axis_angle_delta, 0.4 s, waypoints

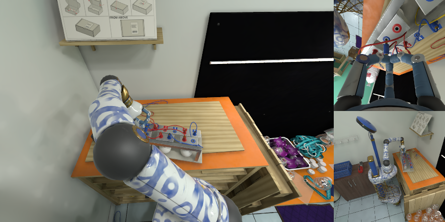R 441 238 1079, 0 -37 -93, 100 -5 2, 0, tips 0 -4 134, 7 4 133, -7 4 135. Base. Head -3 46. Camera 21 147 1597, 70 -3 -72, -5 -100 0

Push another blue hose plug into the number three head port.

position: -0.1 0.2 -0.4; gripper: 0.0; thumb: 0.0 0.8 -0.6; index: -1.0 -0.6 -0.8; middle: 1.2 -0.8 -1.0
head: -0.1 0.0
